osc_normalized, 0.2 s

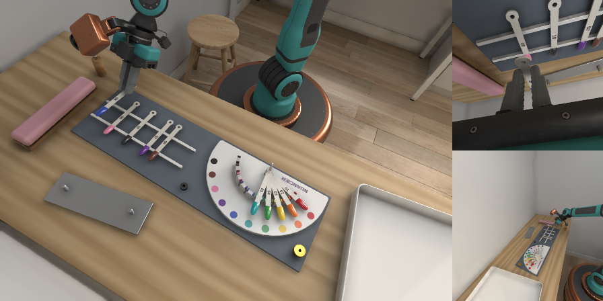R 473 -419 104, 54 -21 -81, 35 93 0, 11. Camera 959 -98 653, -55 -5 -84, -20 98 7

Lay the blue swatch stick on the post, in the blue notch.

[0.093, 0.272, 0.004, 0.015, 0.001, -0.028, 0.87]
